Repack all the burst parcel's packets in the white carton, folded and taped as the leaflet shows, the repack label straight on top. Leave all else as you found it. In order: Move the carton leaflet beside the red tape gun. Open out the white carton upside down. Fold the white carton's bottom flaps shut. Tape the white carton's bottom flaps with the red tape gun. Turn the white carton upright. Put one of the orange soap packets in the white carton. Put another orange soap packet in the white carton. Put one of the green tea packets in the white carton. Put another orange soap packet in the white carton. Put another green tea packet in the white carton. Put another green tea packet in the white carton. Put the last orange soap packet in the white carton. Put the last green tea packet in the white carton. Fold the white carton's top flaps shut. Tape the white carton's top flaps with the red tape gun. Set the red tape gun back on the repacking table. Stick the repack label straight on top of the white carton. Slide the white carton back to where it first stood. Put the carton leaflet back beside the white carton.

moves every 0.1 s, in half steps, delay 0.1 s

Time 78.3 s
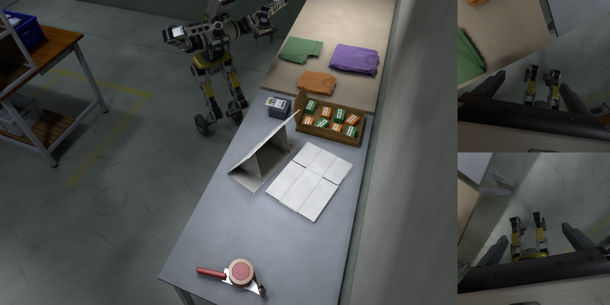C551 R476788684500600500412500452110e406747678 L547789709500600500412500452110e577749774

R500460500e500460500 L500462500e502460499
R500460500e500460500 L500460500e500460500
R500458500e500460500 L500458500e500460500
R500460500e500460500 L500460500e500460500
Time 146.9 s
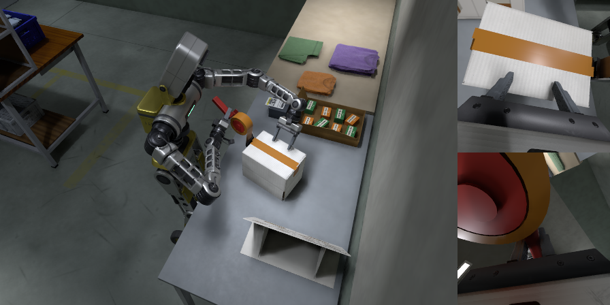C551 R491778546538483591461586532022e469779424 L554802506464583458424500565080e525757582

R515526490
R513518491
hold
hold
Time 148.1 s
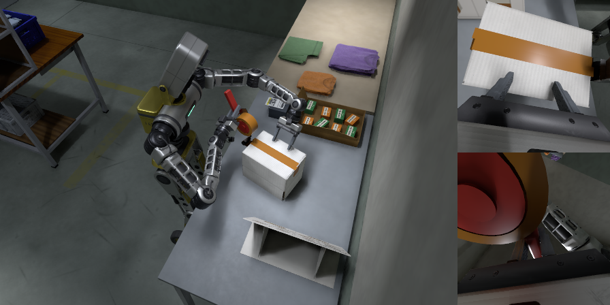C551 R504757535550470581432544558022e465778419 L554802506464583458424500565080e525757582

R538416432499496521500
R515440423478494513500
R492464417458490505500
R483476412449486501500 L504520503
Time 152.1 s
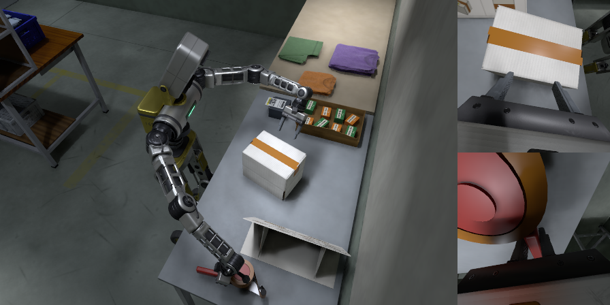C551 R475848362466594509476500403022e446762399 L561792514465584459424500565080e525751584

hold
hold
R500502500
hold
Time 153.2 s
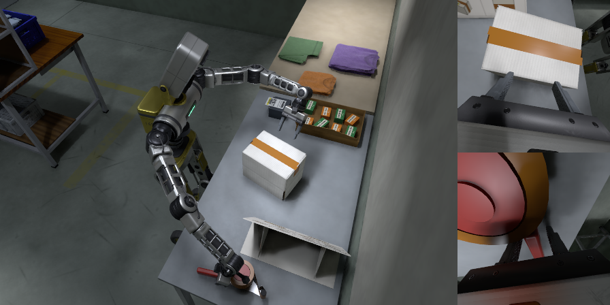C551 R475850362467594508476500403050e447764400 L561792514465584459424500565080e525751583

R501448502e475450481 L510530511496500504460
R501402506501498497504e454416465 L521558519491500509460
R500412531504494489500 L520562522489500510460
R502450557507490479500 L517550516490500507460
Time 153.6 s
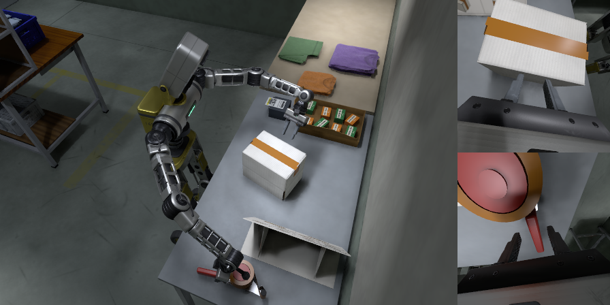C551 R476837363469595508477501403054e442755396 L563799517461581455424500565040e525755582

R502468571509490473504 L515542513492500506500
R504474589512486465500 L512528510496500504500
R509480612515482454505 L504512504
R517480628519478448500
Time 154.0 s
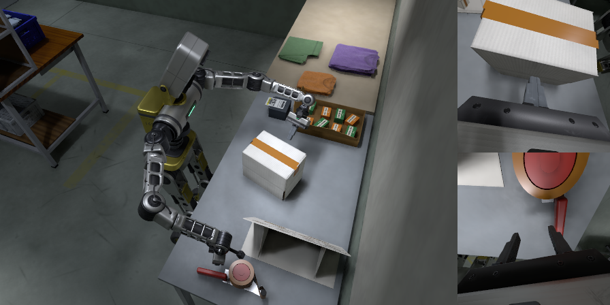C551 R476830381490599513489512401063e421746392 L566807519458576451424500565000e525759578

R526478637521476443506
R535476639522474440500
R543472640521474438505
R551470638522474436500
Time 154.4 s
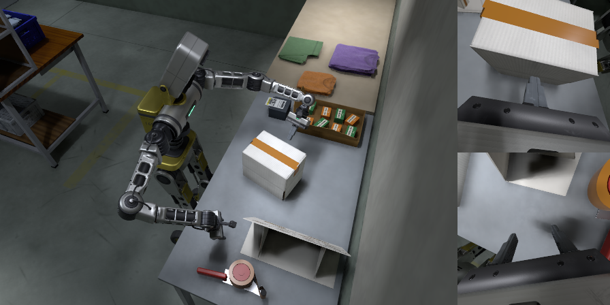C551 R482825410527592528515525404074e402747393 L566807519458577451424500565000e525759578

R558470634523472435505
R560472616522474440500
R554476591518480451500
R549478576514484457500
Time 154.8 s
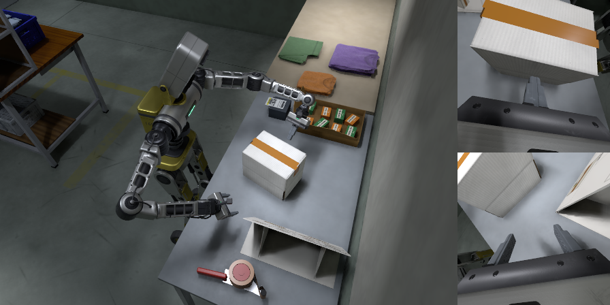C551 R495818438558564551546525415079e402749393 L566807519458577451424500565000e525759578

R546480566512484461506
R545484556510486466500
R544486548509488469500
R543484546510488471500
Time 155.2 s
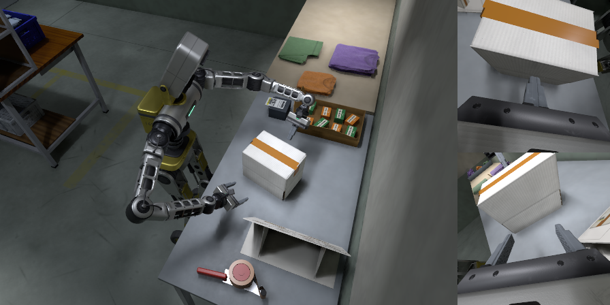C551 R505815451566544562561518423085e410756392 L566807519458577451424500565000e525759578

R541484547510488471505
R555478557513484462500
R579470573515480450500e545634549
R571474561514484455500e545618554
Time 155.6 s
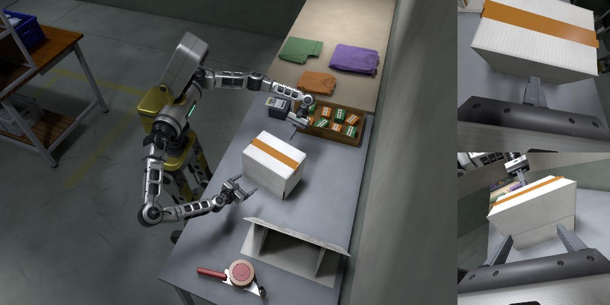C551 R517810464566518573574505432090e418777398 L566807519458577451424500565000e525759578

R537488529509494478500
hold
hold
hold
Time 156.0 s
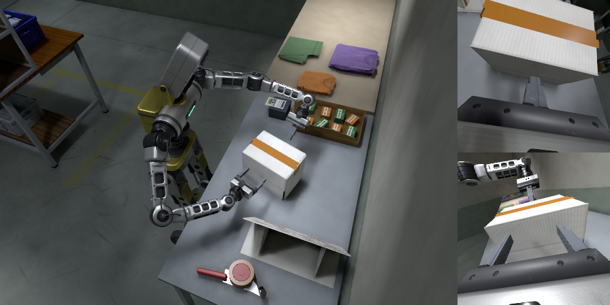C551 R522808468565509575576500435090e421784402 L566807519458577451424500565000e525759578

R508534512e504534522 L493536490
R518568522e510564547 L483568479
R524578526500500500500e515572557 L479578475
R523566524e516560555 L479564477
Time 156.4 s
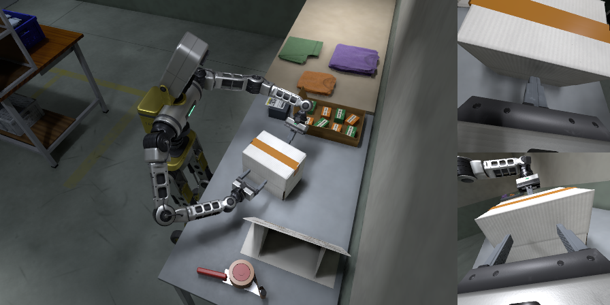C551 R524817471565509576576501435090e422791407 L564816516458577451424500565000e524763577

R519540524e515540539 L485540483
R518514522e514520524 L489514487
R519500520e515510517 L491502491
R515494517501500502500e512508512 L492494493
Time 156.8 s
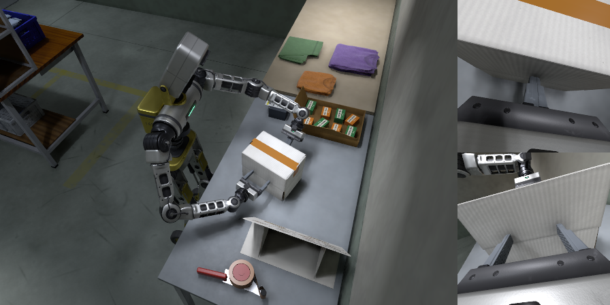C551 R529824476565508576576500435090e425801416 L561823513458577451424500565000e523767576

R504468518507500510500e505494493 L487468495
R495438522516500519500e505476473 L480440496
R488428526529500530500 L471430501
R486436529538498541500 L469436504e496474547
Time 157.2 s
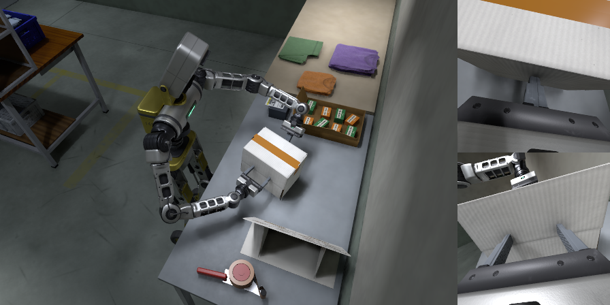C551 R528817478565509576575513435090e426799414 L560815515459578452423500564000e523765581

R487446529543498546500e509476482 L470448504
R491454527543500546500e505490493 L476456501
R495464525543500546500e508496498 L479468502496502502500
R497474526545498545500e510502502 L479476502496500502500
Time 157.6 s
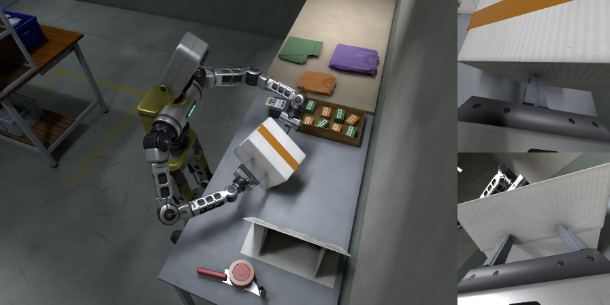C551 R525806481562506578560560447090e425793409 L556805519460578452423500564000e522759591

R498488528545500545500e507512510 L479488504
R498498528543500546500e504518516 L479498504496500504500
R500506527541500547500e504522521 L481510503496500504500
R500512527541500547500e504524525 L482516504496500502500
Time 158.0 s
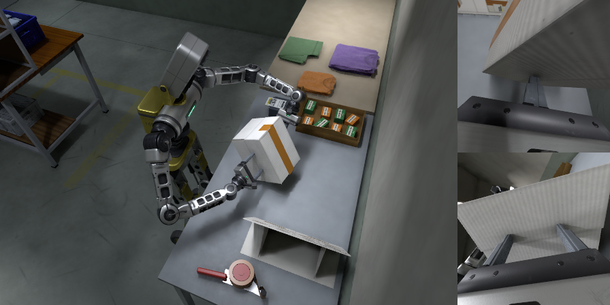C551 R524805484561503579538587468090e425795411 L554804522460578451422500563000e521759595

R501512529541500547500e504520521 L482514504496500502500
R503506528541500547500e508514516 L482508504497498504500
R504502525540502549500e509508509 L484504504
R505500524540502549500e512504505 L486500503496500502500
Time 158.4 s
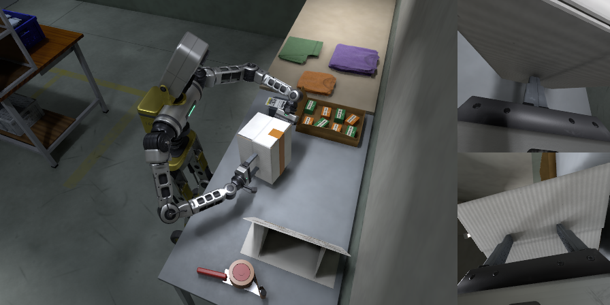C551 R523808488562501579499600500090e424799414 L553807526462578450421500561000e519760600

R505496524537502548500e513500503 L487500500496500502500
R506496521537502548500e514500502 L487500500496500502500
R505496520538502550500e517494498 L487500497497500504500
R507500519537502551500e519494497 L491502496497500504500
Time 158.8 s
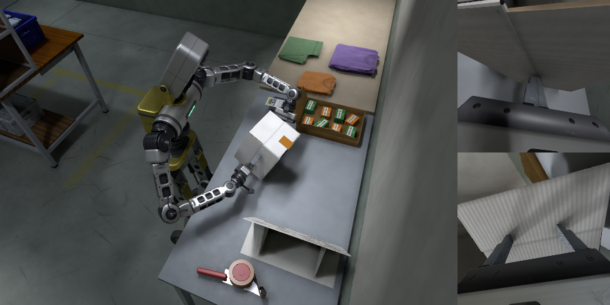C551 R523808490563502578468592524090e425799414 L552807529463578449420500560000e518760603

R510504515537502551500e521494496 L492508493496500502500
R511512513537500551500e521496501 L493514490496500502500
R512520510535500552500e520498504 L496522487
R513528509535502552500e518506509 L498532483
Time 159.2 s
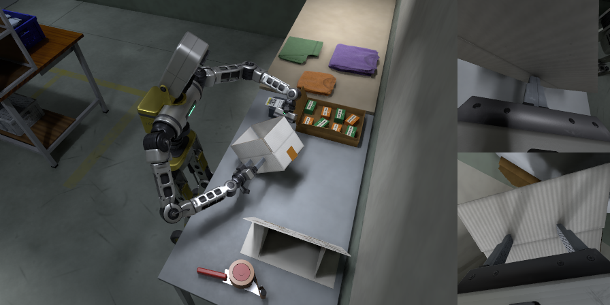C551 R525811490562505578438564545090e427797413 L553809530463578449419500558000e517761604

R516538505537502551500e515514517 L499542480
R519546502537500551500e516518523 L504548476
R523554497536500549500e519524533 L508558471
R527560496532500547500e521528539 L512564470
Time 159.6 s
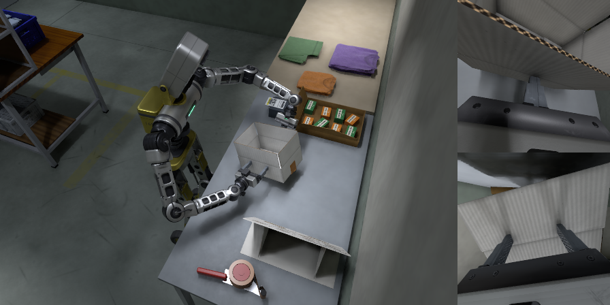C551 R528822488560508580421518558090e430801417 L556820528463578449419500558000e519766598

R521554501522500531500e517528539 L507558474
R512540505511500513500e509522531 L500544482
R498520501 L496524491
R489506492500500500500 L497514499
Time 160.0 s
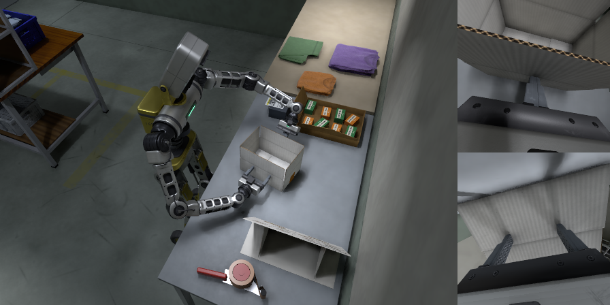C551 R529831486559508581419500559090e431805423 L558828525463577448419501559000e520769592

R485502483 L504514507
R485502474 L505514511
R490500485 L505502506
R496498496
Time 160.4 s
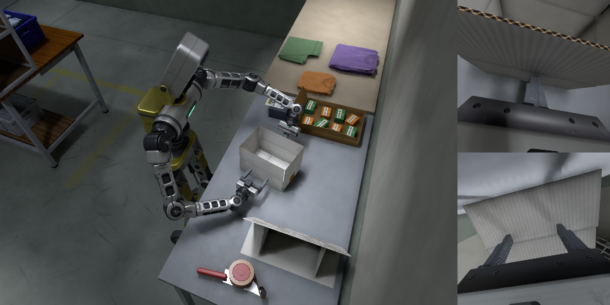C551 R527831483559509580419500559090e428804421 L559830527462576448419500559000e520770591

hold
hold
R489452483 L512452514
R476406465495496498503 L520404532501494502514
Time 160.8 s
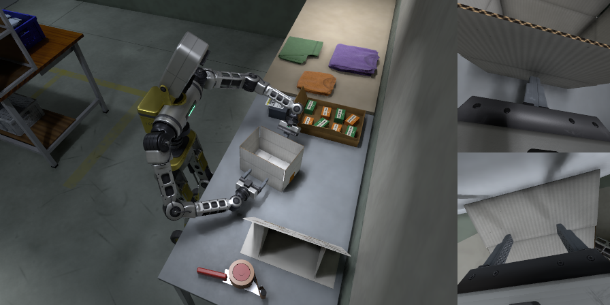C551 R526830483559509581419500559090e428804421 L559829527462577448419500559000e520770591

R467402452479484488500 L516390546507474505500
R463426447461470479500 L506402553512454512531e481450579
R463446444449460474500 L502416557517440516500e468450585
R463458443446456471504 L495426558518434518515e460454582
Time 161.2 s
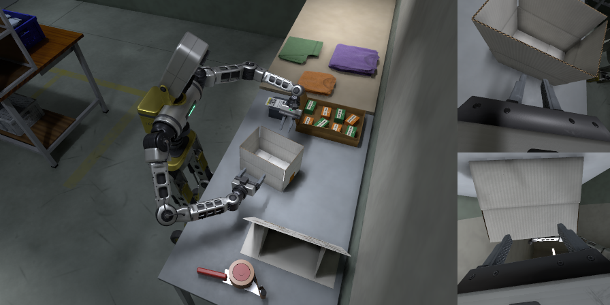C551 R519811472548520585413520544093e424790407 L562807537471578445408492538031e518761603

R463464440443454470500 L493436562518432518500
R464466437443454470500 L489442568518430518511
R466466436443454470500 L485454577519430520500
R468466436443456470504 L482466585519430520509
